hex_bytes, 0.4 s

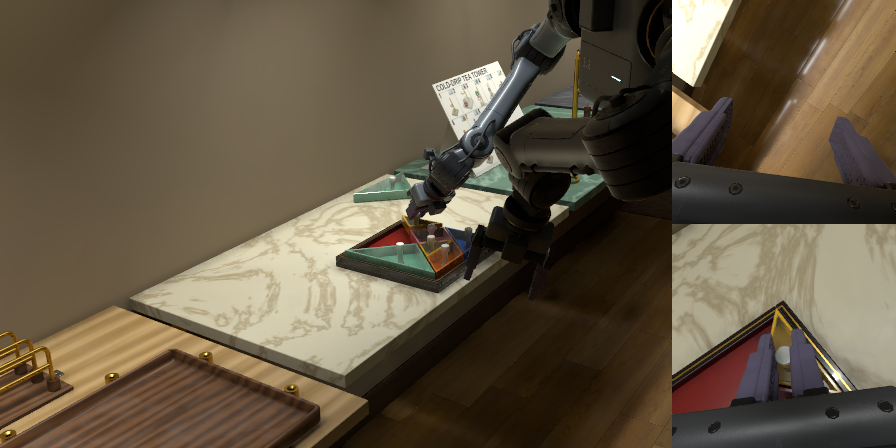R 161 696 1870, -32 68 66, 90 0 43, 17. L 240 571 1206, -17 93 34, 93 26 -25, 94. Base. Camera 770, -2 36 93, 100 4 0

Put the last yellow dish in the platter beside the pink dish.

7B481584B800800800FFF800800800800800800000800800800
